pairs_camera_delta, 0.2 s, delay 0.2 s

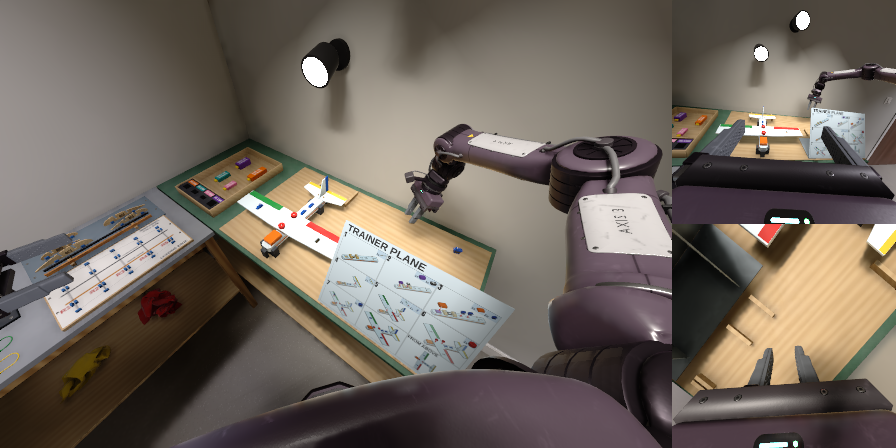R 256 -28 766, -27 66 70, -14 -75 65, 30. L -480 60 389, 74 -46 49, 67 48 -56, 110. Base. Head -14 49. Camera 736, 0 -66 -76

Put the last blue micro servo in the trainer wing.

R: position x=+92 y=+31 z=+20 rotation rx=-0.1 ry=+4.8 rz=+10.0 | L: position x=+1 y=+0 z=+0 | base forward=+0 left=+0 turn_left=+0.0
